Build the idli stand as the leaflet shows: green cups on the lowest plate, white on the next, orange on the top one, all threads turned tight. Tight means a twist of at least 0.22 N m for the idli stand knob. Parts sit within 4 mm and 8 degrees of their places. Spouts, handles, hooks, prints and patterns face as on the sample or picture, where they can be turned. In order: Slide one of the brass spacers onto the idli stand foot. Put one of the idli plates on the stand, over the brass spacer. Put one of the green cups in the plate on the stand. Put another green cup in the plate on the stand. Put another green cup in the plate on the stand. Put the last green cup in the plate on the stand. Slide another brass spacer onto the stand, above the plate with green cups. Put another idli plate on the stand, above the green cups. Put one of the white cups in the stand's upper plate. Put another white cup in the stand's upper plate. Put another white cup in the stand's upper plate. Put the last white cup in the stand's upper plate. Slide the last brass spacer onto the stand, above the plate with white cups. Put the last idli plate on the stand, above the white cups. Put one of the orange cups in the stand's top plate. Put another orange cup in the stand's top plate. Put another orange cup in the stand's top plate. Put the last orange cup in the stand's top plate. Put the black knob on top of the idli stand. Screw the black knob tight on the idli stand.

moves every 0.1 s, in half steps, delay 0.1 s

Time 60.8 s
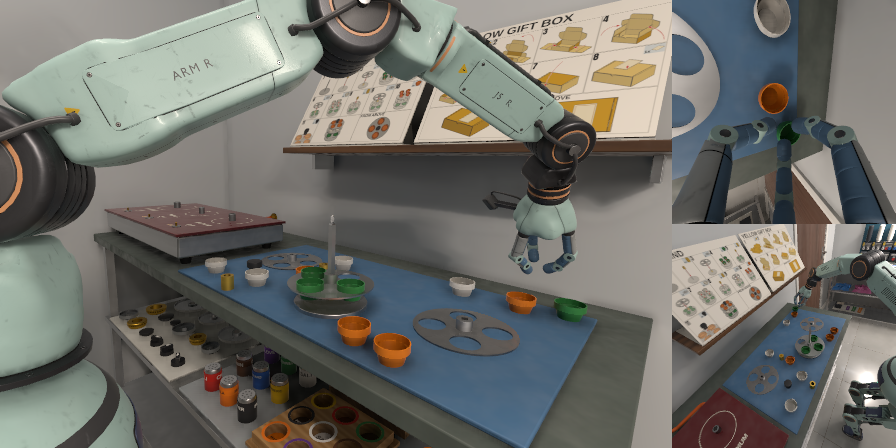C509 R594537411523587544592466518022t500481647i516510647m484510646e500454361

R555540481509524511500
R555544483507518507500
R543538488504510504500
R529528491502504502500
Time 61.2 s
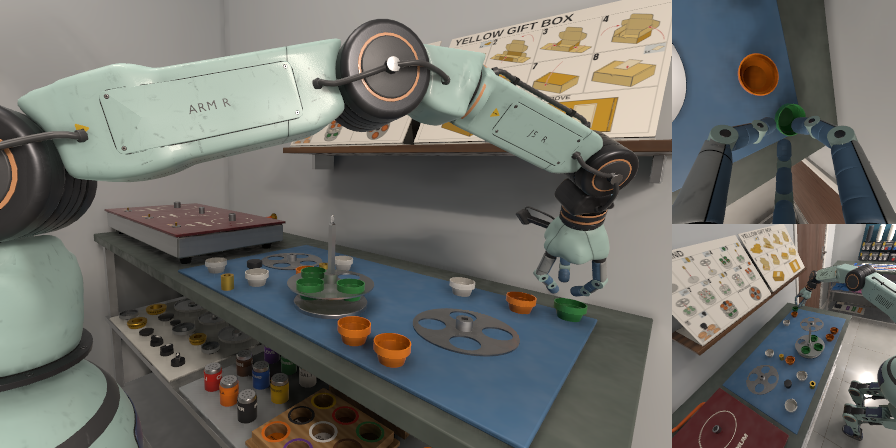C509 R606546407523586546597474500022t500481647i516510647m484510646e508471358

R514514497
hold
hold
hold
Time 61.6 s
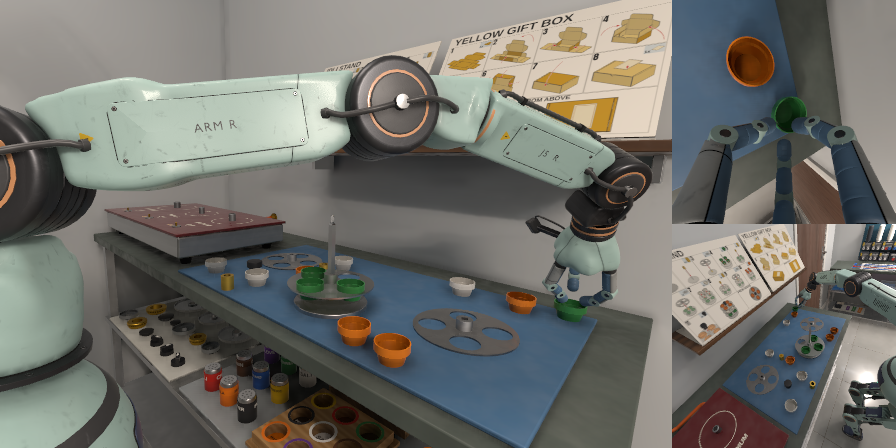C509 R608549406523586546597474499022t500481647i516510647m484510646e511480357

R502508500502500500500
R504516500
R504526500
R502532500
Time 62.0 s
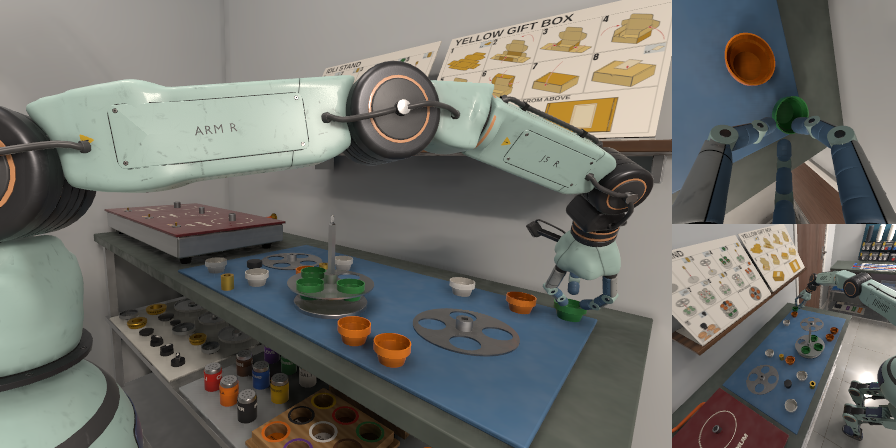C509 R609551406523585547597474499022t500481647i516510647m484510646e511481357

R500526502
R500518500
R500510500
hold
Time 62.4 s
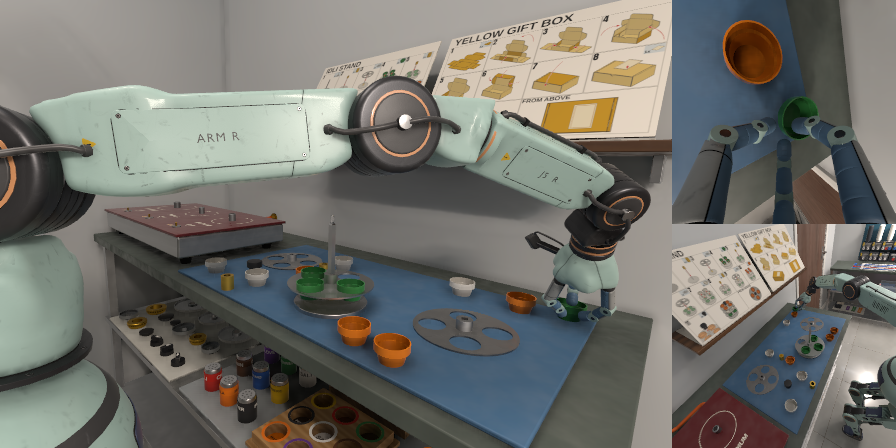C509 R609556406523585547597474499022t500481647i516510647m484510646e512485357

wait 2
Rt500505500i496497500m504497500
hold
Rt500506500i495497500m504497500
Rt500506500i495497500m504498500
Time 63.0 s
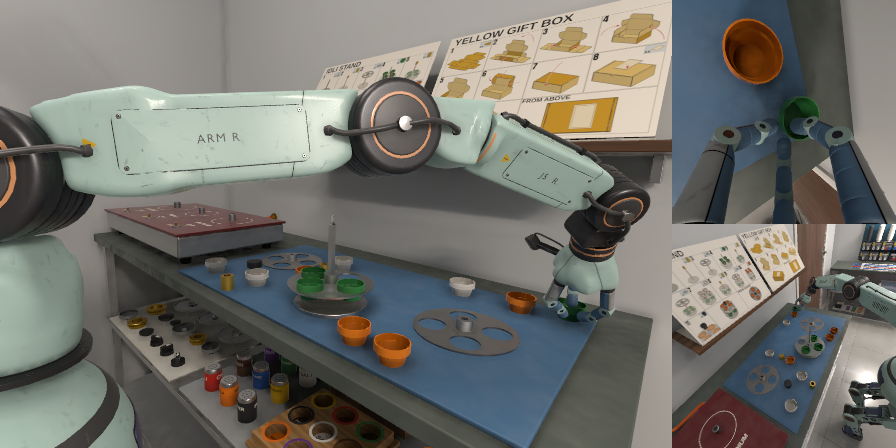C509 R609556406523585547597474499016t500484647i514508647m486508647e512485357

Rt500505500i495497500m504498500
Rt500506500i495497500m505498500
Rt500501500i499500500m505497500
Rt500502499i496498498m502499499
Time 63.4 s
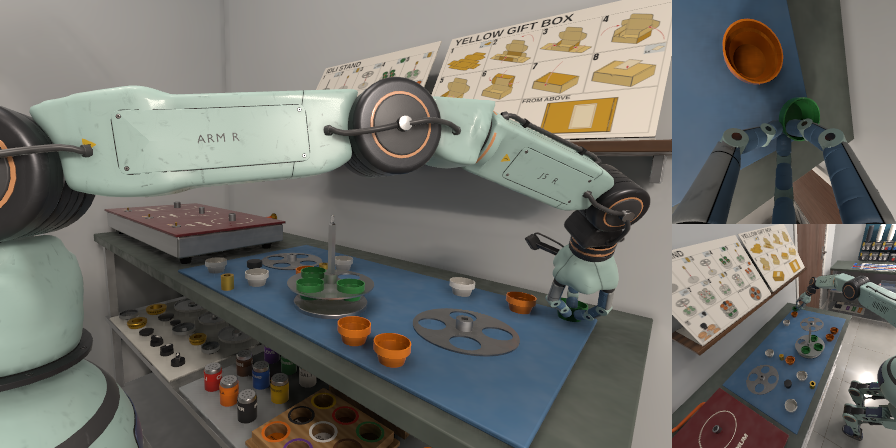C509 R609556406523585547597474499006t500490647i510506648m490506647e512485357

Rt500505497i491495495m505497496
Rt500508495i487493492m508496494
R500494500i488493493
R498482500
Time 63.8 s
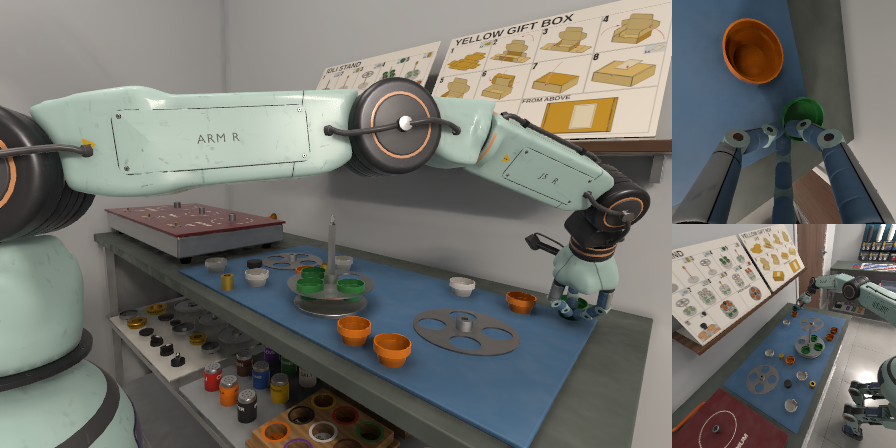C509 R609556406523585547597474499002t500492646i509505647m492504646e512485357

R486466503500498500500t500506497i490494494
R465450507500490498500
R445448513498480496500m508498496
R433456516498472496500
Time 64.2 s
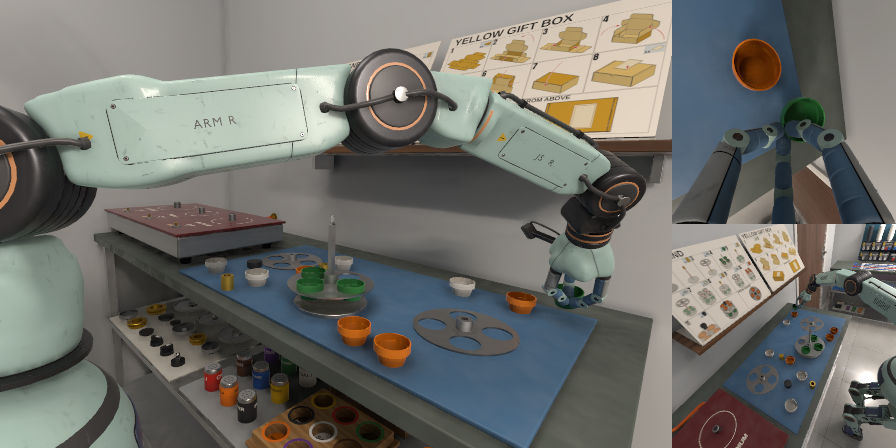C509 R605550407522585547596473502001t500492646i509505647m492504646e510475357

R429472516496466496500
R431482516496464496500
R431486516494462497500
R431490516494462497500
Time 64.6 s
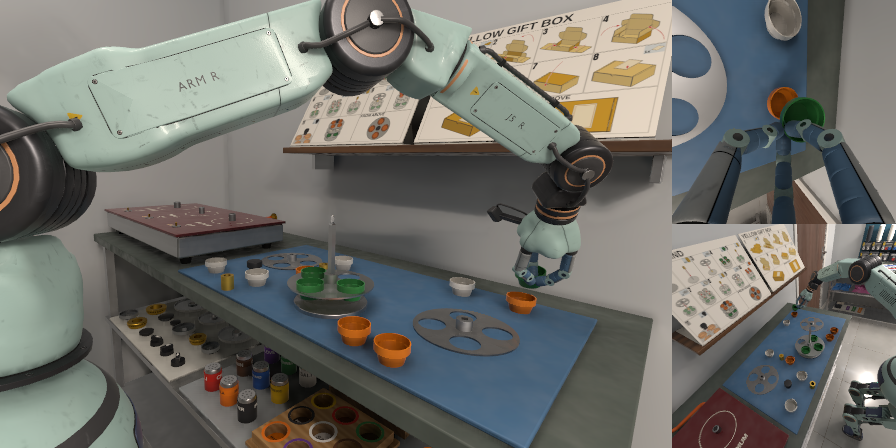C509 R590543411514586550592470526001t500492646i509505647m492504646e503458359

R431490516494464497500
R431492518494464497500
R431494518494462497500i490493493
R431496516492464497500
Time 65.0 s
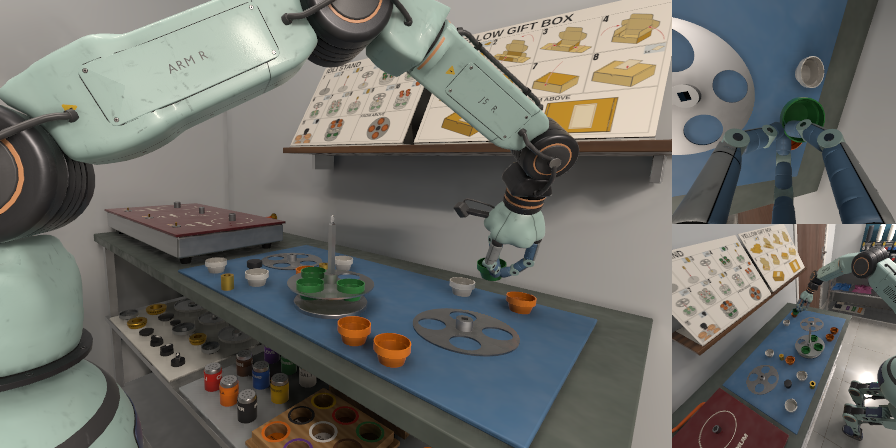C509 R575541414504588548580468551001t500492646i509505647m492504646e497450362

R431496516492464497500
R431496518492464499500
R429496518492464499500
R431496516492464497500
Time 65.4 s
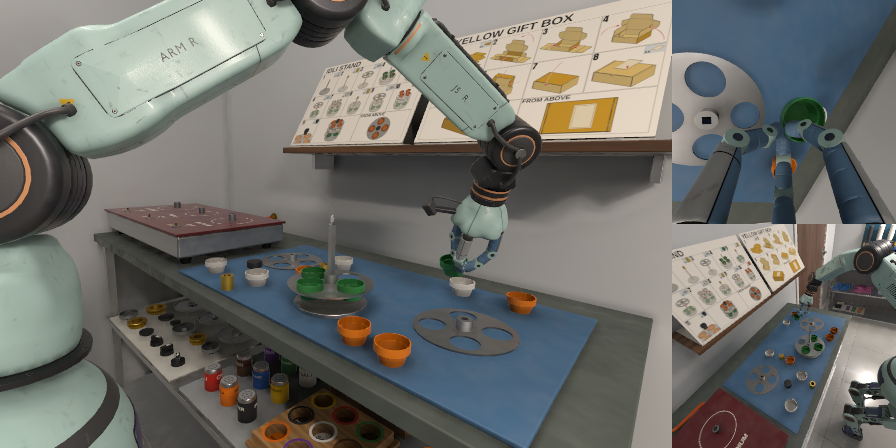C509 R559540418494590542562470573001t500492646i509505646m493504646e491444365

R431496518490464497500
R431496518490464499500m508499496
R431498518490464499500
R431498518488466499500
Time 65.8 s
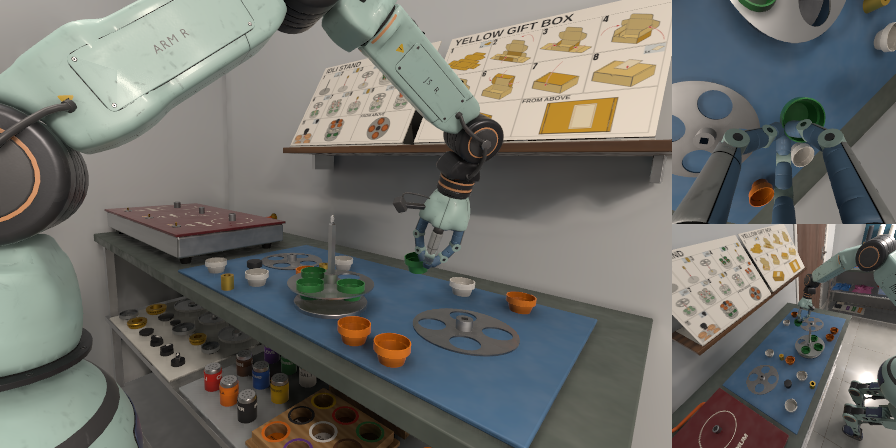C509 R543539422486593533538475589001t500492646i509505646m493504645e485438369

R431498518488466499500
R427498519488464499500
R423502519490468499500
R422504521492476501500
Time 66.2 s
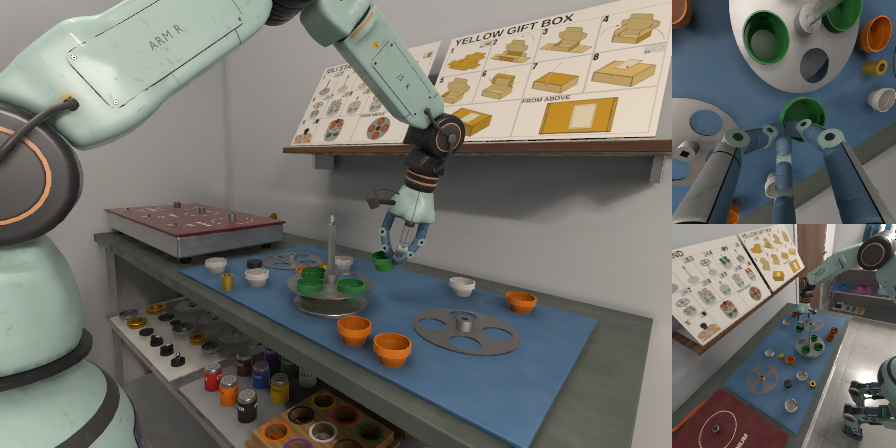C509 R528539426480596520513483598001t500492646i509505646m493504645e478435373

R431508518494484501500
R455510510
R476508504
hold
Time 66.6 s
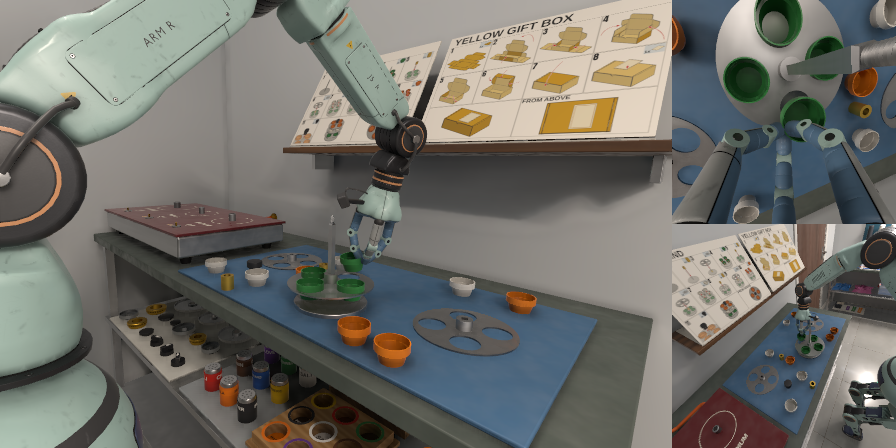C509 R513541430478597513500487599001t500492646i509505646m493504645e472432376

Rt501505498
hold
hold
R500504502498500502500
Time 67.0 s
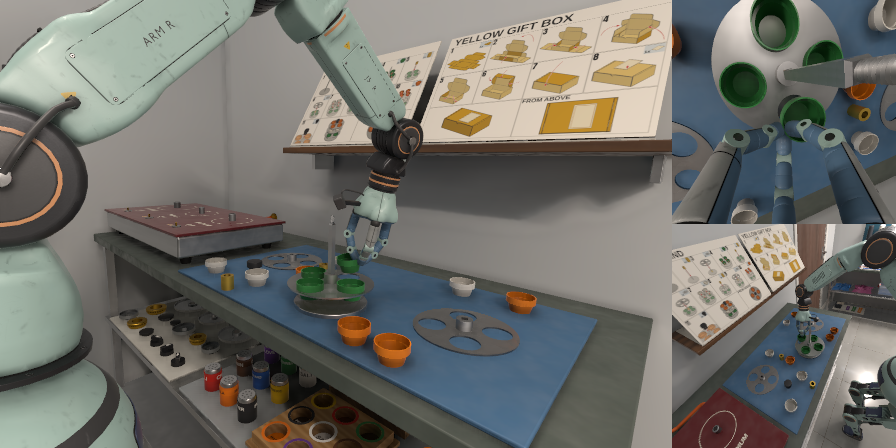C509 R513541430478597513501487599001t500492646i509505646m493504645e472432376

R500508502496500504500
R502510502492498505500
R502512504491498507500
R500522504492500505500
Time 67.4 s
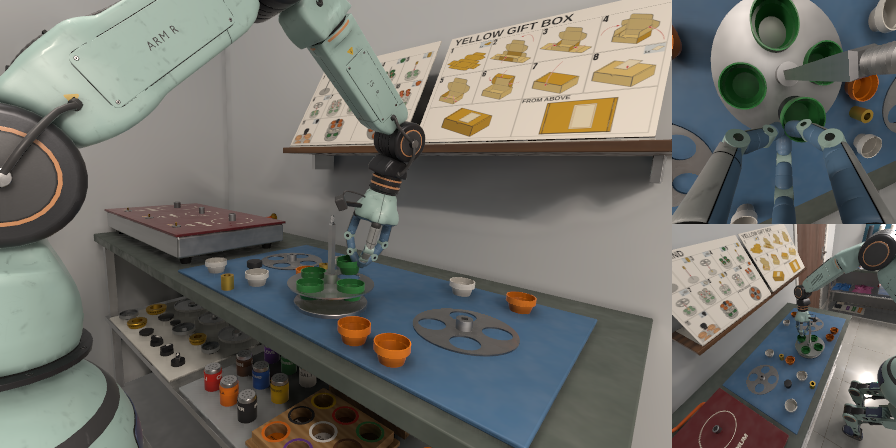C509 R513543430476596510500490599001t500492646i509505646m493504645e473434378

R500530500
R500526500
R500518500t501505497i489492493m507500497
R500508500
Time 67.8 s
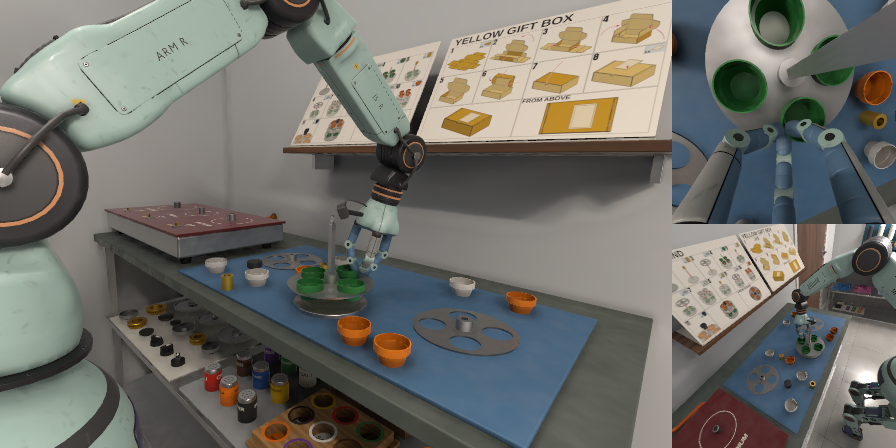C509 R513548430473596506501493600001t500492646i509505646m493504645e476438380

hold
hold
Rt500502499i494496497m504500499
R500498500t500500501i499500500m501500500
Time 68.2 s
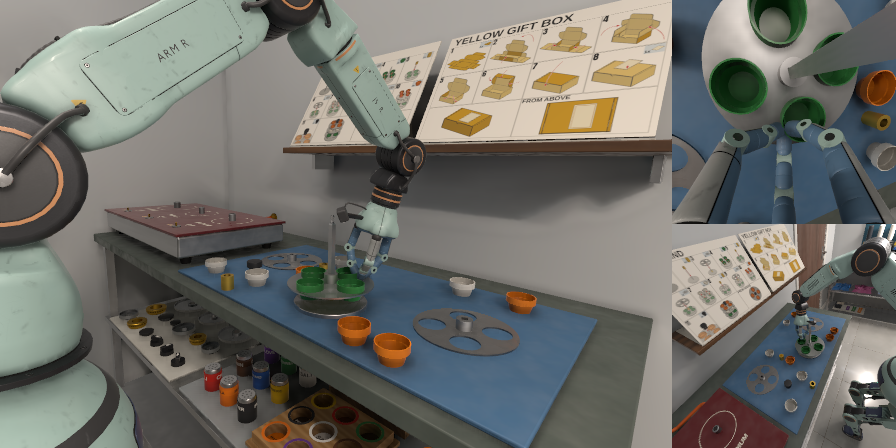C509 R513549430474596507501493600001t500492646i509505646m493504645e476438380

Rt500498500i502501500m498501500
R500496500t500496500i503502500m496502500
R500490500t500489499i508505499m490506500
R502482502t500481500i515509499m484509500
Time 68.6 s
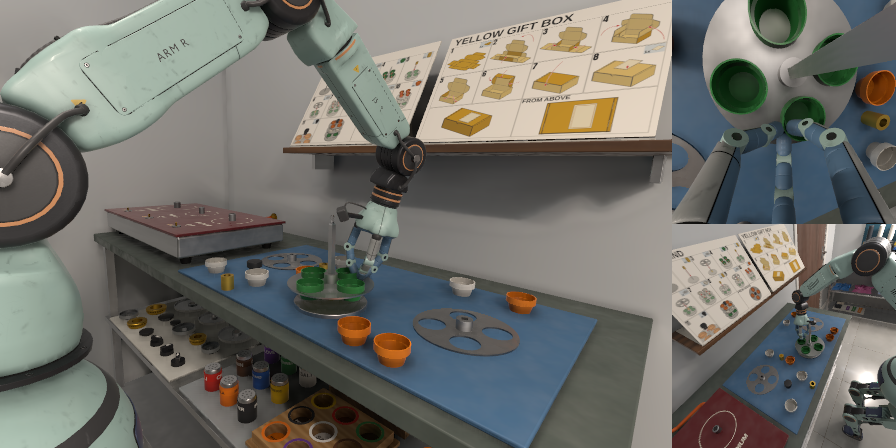C509 R513548430474596507501493600006t500490646i511506647m491505646e476438380

R505470512i513507500m486508501
R504462526502496500500
R482460542506488501500i503502500
R456462552510480501500
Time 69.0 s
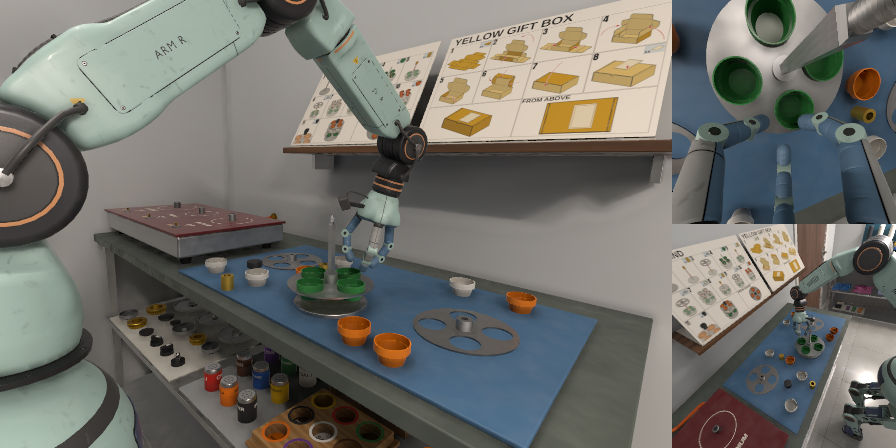C509 R513542433474596507499493600040t500472646i524514647m476514646e475437380

R436472550514474501500
R426482543516470501500
R420490531516470501500
R416496524518470500500
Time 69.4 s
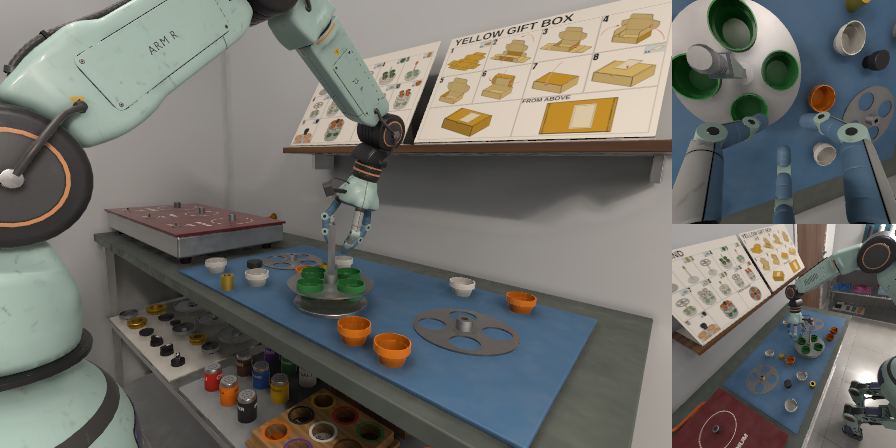C509 R501536444472595511480483597042t500471646i525514646m475514647e468433382

R413502512518470500500
R410506502518470498500
R413510496516470499500
R413514490518470498500
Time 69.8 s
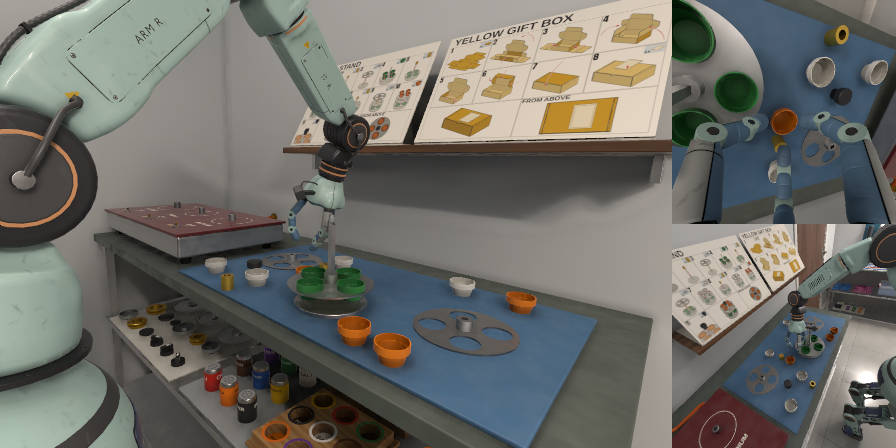C509 R482536447470594517459471587042t500471646i525514646m475514647e460427380

R414518486518470498500
R414518482518470498500
R416520479518470496500
R418522477516472497500
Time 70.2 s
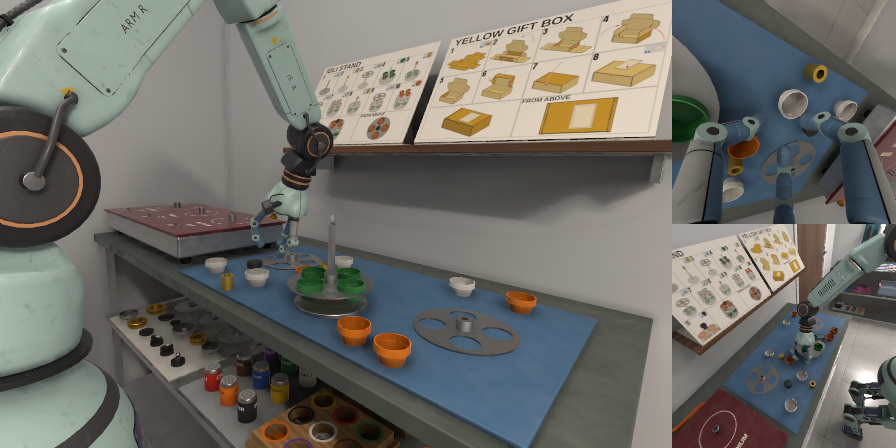C509 R462540445467592522440462570042t500471646i525514646m475514647e453422377

R424524479512480497500
R434524482508486499500
R453520488504492500500
R473514494
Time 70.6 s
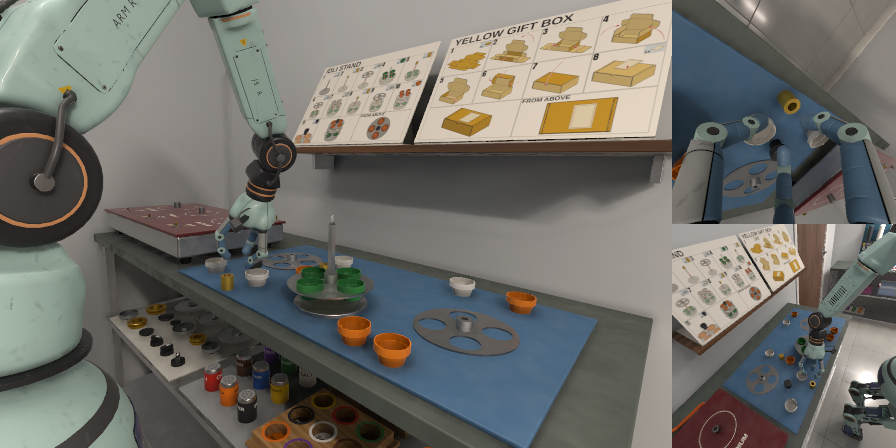C509 R445545441466591525428458556042t500471646i525514646m475514647e448419376

R488508497
hold
R500500500
hold
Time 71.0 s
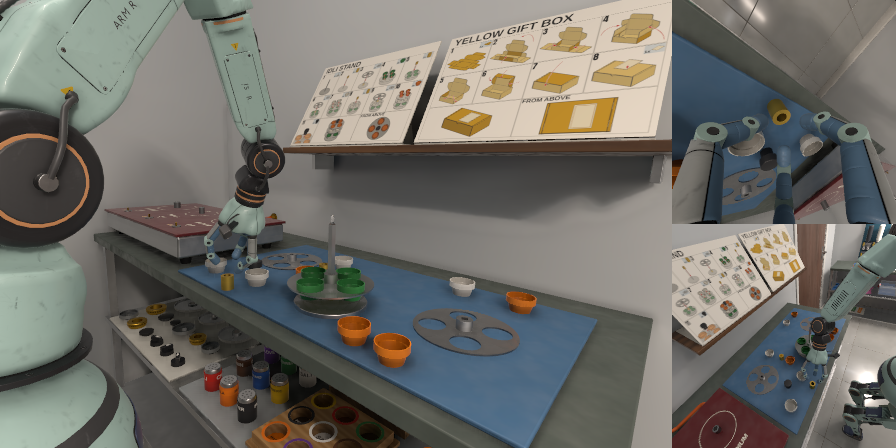C509 R442547440466591526428458555042t500471646i525514646m475514647e447420377

hold
R500506500502500500500
R500514500
R498524500
R498532502
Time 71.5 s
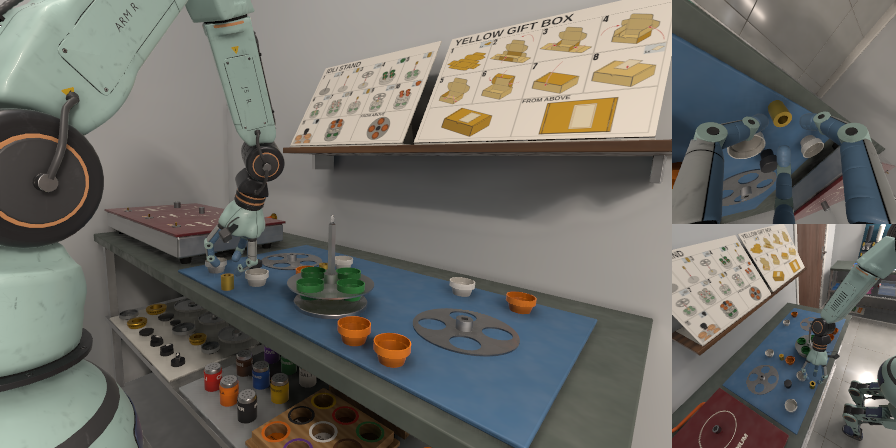C509 R442549440466590526428457554042t500471646i525514646m475514647e447420378

R500534502
R500530500
R500524500
R500516500
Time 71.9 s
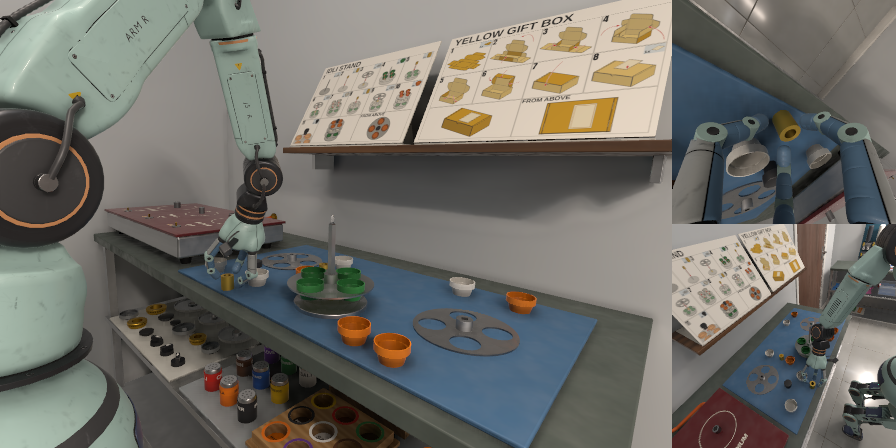C509 R441556440466590526428457554042t500471646i525514646m475514647e449424383

R500508500
hold
hold
Ri494496501m507496501
Ri494497501m506497501
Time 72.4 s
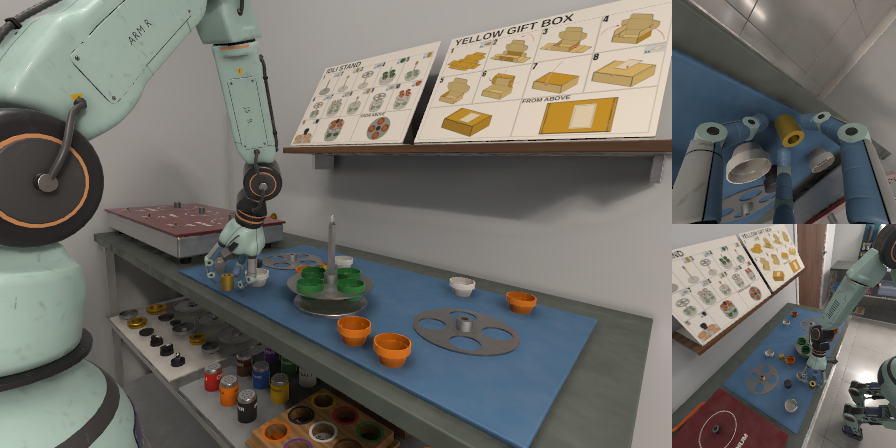C509 R441558440466590526428457554042t500471646i525514646m475514647e450425384

Ri494497501m506497501
Ri494497501m506496500
Ri494497501m506497501
Ri494497501m506497501
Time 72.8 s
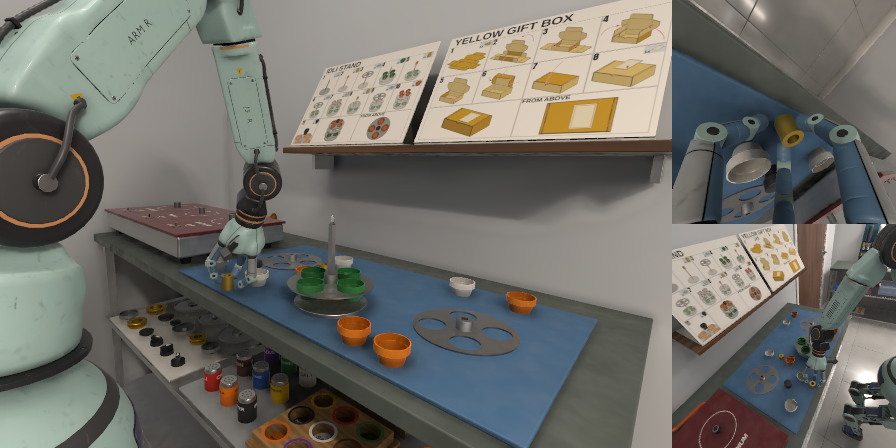C509 R441557440466590526428457554034t500471646i521511649m480511649e450425384

Ri493497500m507497500
Ri491497499m509496498
R500502500
hold
hold
